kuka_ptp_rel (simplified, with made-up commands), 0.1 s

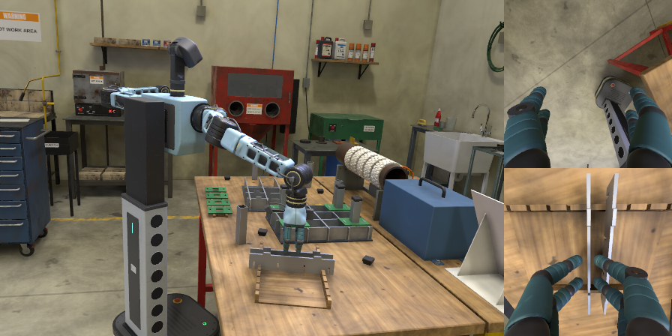R joints 86 128 -110 57 105 -73 -118, -21 -757 97, 0 0 -100, 72 69 0, 15, tips 19 -15 131, 19 16 131, -19 16 131, -19 -15 131. L joints 81 118 -75 119 -83 95 -64, 271 507 233, 0 0 -100, 41 -91 0, 112, tips 19 66 131, 19 -66 131, -19 -66 131, -19 66 131. Torso joints 774. Base. Camera -868 -1456 619, 67 70 -25, 74 -68 6

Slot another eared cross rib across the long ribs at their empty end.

R: GRIP(15.1)
